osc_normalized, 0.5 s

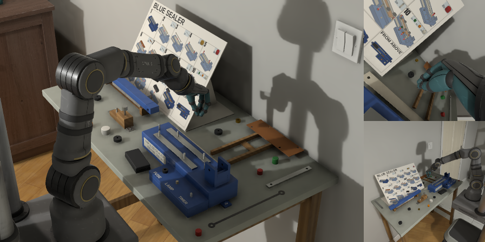R 508 132 111, 5 -3 -100, 100 3 5, 0, tips 12 38 105, 18 44 105, 3 43 105. Base. Camera -328 -1074 1018, 46 71 -54, 84 -54 0

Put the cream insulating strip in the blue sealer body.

[0.013, -0.038, -0.130, 0.278, 0.253, 0.061, 1.00, -0.006, -0.047, 0.023, 0.000, 0.030, 0.016, 0.000, 0.015, 0.010, 0.000, 0.000, 0.000]
